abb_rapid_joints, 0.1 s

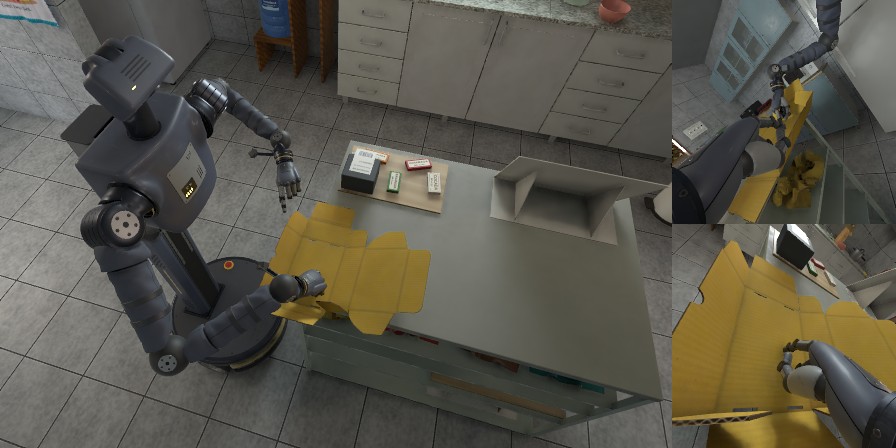R joints 33 36 -47 107 58 -70 -17, 464 -98 884, -3 -6 -100, 42 91 -6, 0, tips 33 78 95, 29 111 121, 6 40 64, -10 38 59, -22 37 54. L joints -42 49 8 130 108 -37 -77, 300 183 923, 26 -47 -84, -39 75 -54, 0, tips 33 -78 95, 29 -110 122, 6 -40 64, -10 -38 59, -22 -37 55. Torso joints 760. Base. Camera 678 -565 2002, -15 54 -83, 96 27 1
T_ROB_R: MoveAbsJ [32.7,36.3,-47.2,106.7,58.5,-69.5,-17.4], vmax, fine, tool0;
T_ROB_R: g_MoveTo 0.0;
T_ROB_R: Set_thumb [33.0,77.9,94.6];
T_ROB_R: Set_index [29.0,110.9,120.7];
T_ROB_R: Set_middle [5.7,40.1,63.9];
T_ROB_R: Set_ring [-9.7,37.6,58.8];
T_ROB_R: Set_little [-22.1,37.0,54.3];
T_ROB_L: MoveAbsJ [-41.8,49.4,7.5,130.0,107.5,-37.4,-76.6], vmax, fine, tool0;
T_ROB_L: g_MoveTo 0.0;
T_ROB_L: Set_thumb [33.1,-78.2,94.8];
T_ROB_L: Set_index [29.2,-110.0,121.5];
T_ROB_L: Set_middle [5.7,-40.2,64.2];
T_ROB_L: Set_ring [-9.8,-37.8,58.8];
T_ROB_L: Set_little [-21.9,-37.2,54.7];
Set_torso [759.8];
Set_base [0.0,0.0,0.0];

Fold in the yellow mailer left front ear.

T_ROB_R: MoveAbsJ [33.7,34.9,-49.3,104.5,55.9,-72.1,-16.2], vmax, fine, tool0;
T_ROB_R: Set_thumb [33.4,78.6,94.8];
T_ROB_R: Set_index [24.1,98.3,124.6];
T_ROB_R: Set_middle [5.7,40.1,63.8];
T_ROB_R: Set_ring [-9.7,37.7,58.7];
T_ROB_R: Set_little [-21.7,37.3,54.4];
T_ROB_L: MoveAbsJ [-44.0,42.8,9.1,125.4,112.8,-41.5,-86.5], vmax, fine, tool0;
T_ROB_L: Set_thumb [33.1,-78.1,94.7];
T_ROB_L: Set_index [29.1,-109.7,121.5];
T_ROB_L: Set_ring [-9.9,-37.8,58.5];
T_ROB_L: Set_little [-21.8,-37.2,54.7];
Set_torso [759.0];
